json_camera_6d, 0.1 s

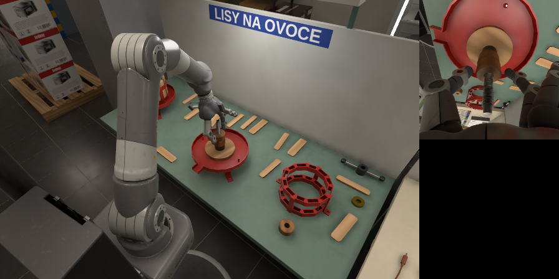R 39 -30 1095, 29 76 58, 47 -64 61, 69, tips 0 -48 176, 30 125 157, 0 45 178, -30 125 157. Base. Camera 926, -7 -71 -70
{"arm": {"position": [0.039, -0.030, 1.095], "rotation": [-0.834, -0.094, 0.544, 0.469, -0.641, 0.608], "gripper": 0.069, "thumb": [0.000, -0.048, 0.176], "index": [0.030, 0.125, 0.157], "middle": [0.000, 0.045, 0.178], "ring": [-0.030, 0.125, 0.157]}, "base": [0.000, 0.000, 0.000]}

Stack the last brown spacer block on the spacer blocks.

{"arm": {"position": [0.044, -0.040, 1.080], "rotation": [-0.826, -0.105, 0.554, 0.484, -0.636, 0.601], "gripper": 0.070, "thumb": [0.000, -0.048, 0.176], "index": [0.030, 0.125, 0.157], "middle": [0.000, 0.045, 0.178], "ring": [-0.030, 0.124, 0.158]}, "base": [0.000, 0.000, 0.000]}
